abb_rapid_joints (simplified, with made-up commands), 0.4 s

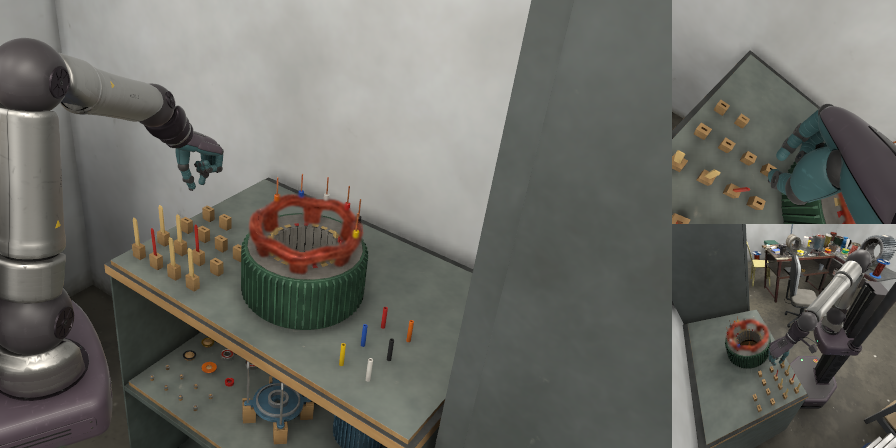R joints -47 13 -2 104 -25 30 39, 432 341 206, 0 -1 -100, 91 42 0, 4, tips 15 33 124, 16 60 125, 6 44 74, -10 40 66, -21 39 60. Torso joints 638. Base. Camera 18 -918 951, 43 72 -54, 88 -47 7
MoveAbsJ [-47.3,13.3,-1.9,104.1,-25.3,29.9,39.2], v10, fine, tool0;
g_MoveTo 4.0;
Set_thumb [15.3,32.8,124.4];
Set_index [15.6,60.1,125.0];
Set_middle [6.0,43.6,74.4];
Set_ring [-9.8,40.3,66.4];
Set_little [-21.5,39.0,59.8];
Set_torso [638.4];
Set_base [0.0,0.0,0.0];

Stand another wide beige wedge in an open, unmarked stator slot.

MoveAbsJ [-57.5,19.6,-6.6,108.4,-37.0,22.5,57.6], v200, fine, tool0;
g_MoveTo 4.5;
Set_thumb [15.4,32.6,124.4];
Set_index [15.3,60.7,125.1];
Set_middle [6.0,43.3,74.8];
Set_ring [-9.9,40.4,66.4];
Set_little [-21.1,38.8,60.3];
